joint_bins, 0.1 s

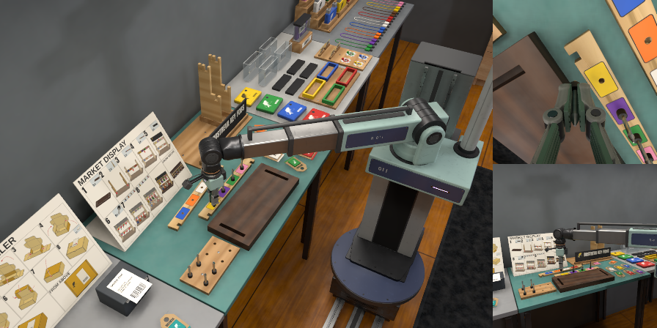R joints 49 90 144 130 0 -90 -19, 530 -553 883, 0 1 -100, -50 -86 -1, 6. Torso joints 626. Base. Camera 1497 107 2148, -64 -35 -68, -48 87 0

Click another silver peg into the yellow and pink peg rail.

130 126 128 128 128 130 126 0 128 128 128 128
